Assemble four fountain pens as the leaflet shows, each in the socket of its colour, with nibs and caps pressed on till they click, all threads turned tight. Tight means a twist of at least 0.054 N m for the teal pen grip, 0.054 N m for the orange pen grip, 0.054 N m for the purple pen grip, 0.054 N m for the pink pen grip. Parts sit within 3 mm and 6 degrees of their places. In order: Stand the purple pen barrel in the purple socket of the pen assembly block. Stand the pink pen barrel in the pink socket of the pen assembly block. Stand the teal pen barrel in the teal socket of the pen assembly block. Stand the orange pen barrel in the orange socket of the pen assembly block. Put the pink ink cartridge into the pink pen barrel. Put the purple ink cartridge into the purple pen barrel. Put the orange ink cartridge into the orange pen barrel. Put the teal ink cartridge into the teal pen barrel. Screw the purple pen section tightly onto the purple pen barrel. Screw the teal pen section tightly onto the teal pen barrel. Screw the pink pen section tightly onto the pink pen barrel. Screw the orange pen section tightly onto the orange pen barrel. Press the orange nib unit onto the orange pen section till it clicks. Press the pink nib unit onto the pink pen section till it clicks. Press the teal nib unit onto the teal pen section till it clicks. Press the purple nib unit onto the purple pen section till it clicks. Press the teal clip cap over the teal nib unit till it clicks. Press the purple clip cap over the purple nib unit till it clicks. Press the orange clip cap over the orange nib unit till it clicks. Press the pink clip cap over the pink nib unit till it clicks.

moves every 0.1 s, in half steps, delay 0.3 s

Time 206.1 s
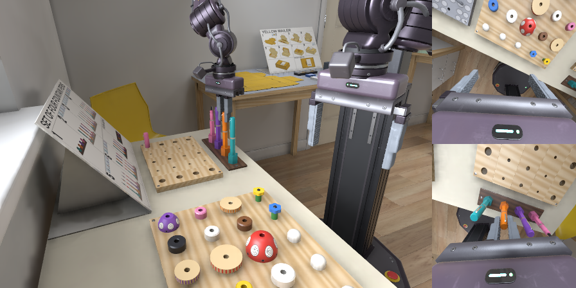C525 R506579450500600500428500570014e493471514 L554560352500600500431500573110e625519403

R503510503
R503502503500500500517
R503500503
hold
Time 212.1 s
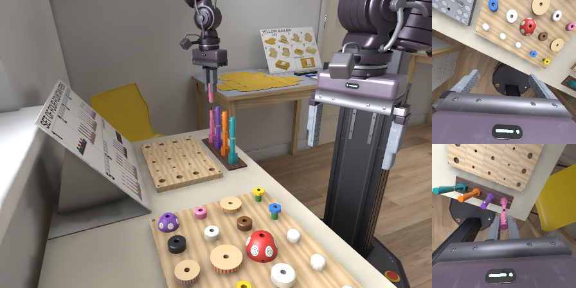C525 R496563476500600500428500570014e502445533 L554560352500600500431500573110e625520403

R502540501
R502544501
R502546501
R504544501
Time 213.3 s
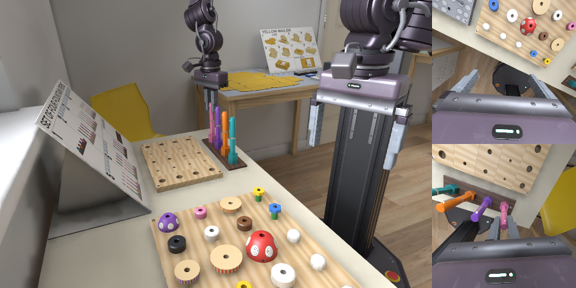C525 R496579476499600501428499569014e498455528 L554560352500600500431500573110e625520403

R503502503498502499531
R503500503
R504500501500500500500
hold
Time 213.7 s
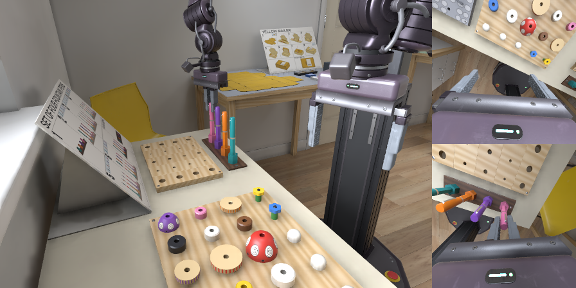C525 R496579476500600500428500570014e498455528 L554560352500600500431500573110e625520403

hold
hold
R502492501
R502464501
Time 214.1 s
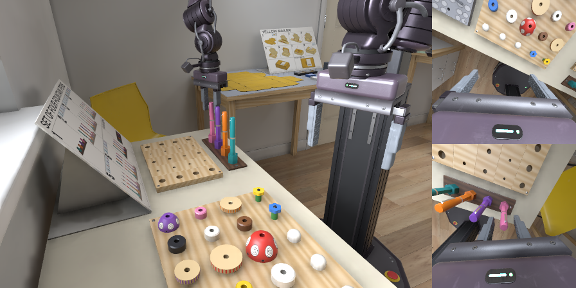C525 R496580476500600500428500570045e498455528 L554560352500600500431500573110e625520403

R502432499
R502416499
R504414501
R508426502
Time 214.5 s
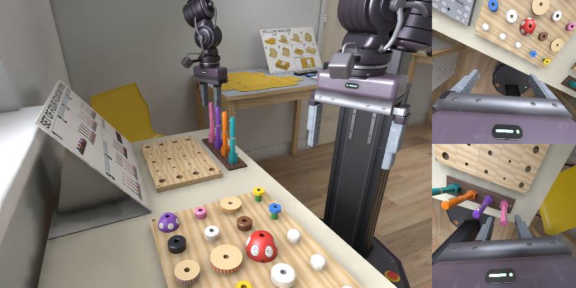C525 R496574476500600500428500570045e499453529 L553560352500600500431500573110e625520403

R510442503
R508468502
R504490501
hold
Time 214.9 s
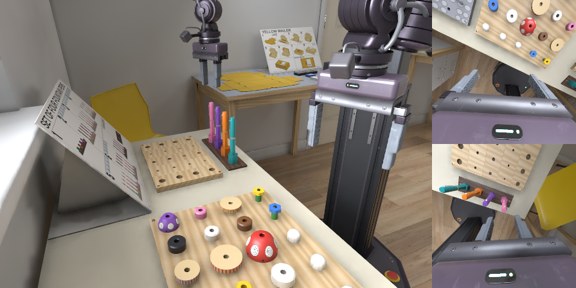C525 R497557476500600500428500570045e503442534 L554560352500600500431500573110e625520403

hold
hold
R504498499
hold
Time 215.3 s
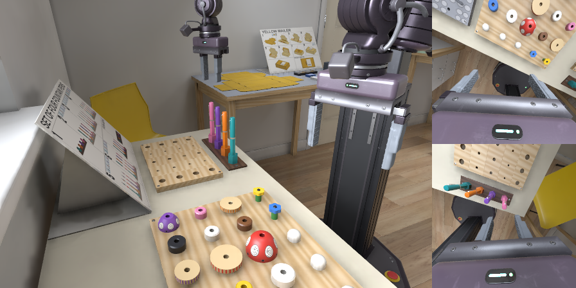C525 R497554477500600500428500570045e504439535 L553560352500600500431500573110e625520403

hold
hold
hold
hold
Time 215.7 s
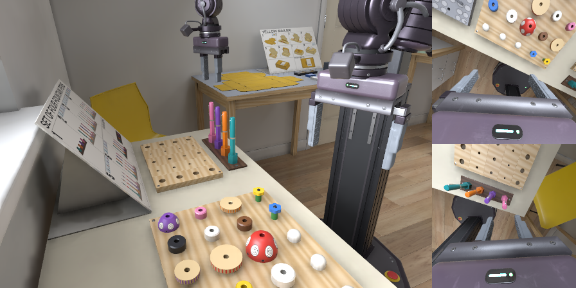C525 R497554477500600500428500570045e504439535 L554560352500600500431500573110e625520403

hold
hold
hold
hold
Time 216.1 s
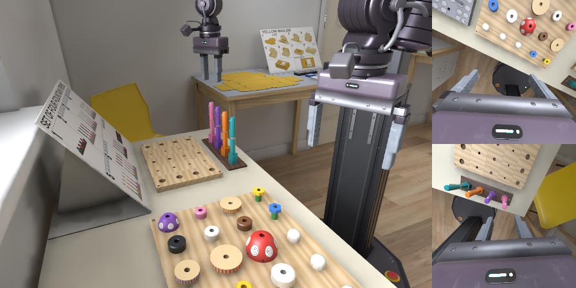C525 R497554477500600500428500570045e504439535 L554560352500600500431500573110e625520403

done
